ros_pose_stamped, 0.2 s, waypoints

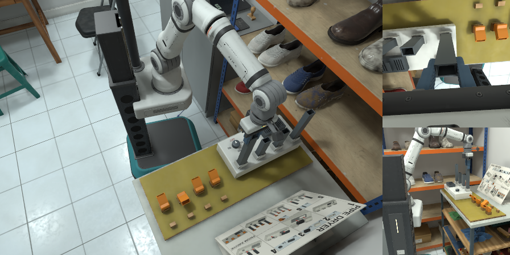R 256 -519 286, 0 -1 -100, -98 -21 0, 31. Base. Camera -71 -888 1044, 15 51 -84, 97 -26 2
pose: {position: {x: 0.2560, y: -0.5194, z: 0.2862}, orientation: {x: 0.779, y: -0.627, z: 0.003, w: 0.005}}
gripper: {position: 0.0314}
base: {forward: 0.0000, left: 0.0000, turn_left: 0.000}

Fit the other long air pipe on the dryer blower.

pose: {position: {x: 0.2561, y: -0.5195, z: 0.2770}, orientation: {x: 0.779, y: -0.627, z: 0.002, w: 0.005}}
gripper: {position: 0.0000}
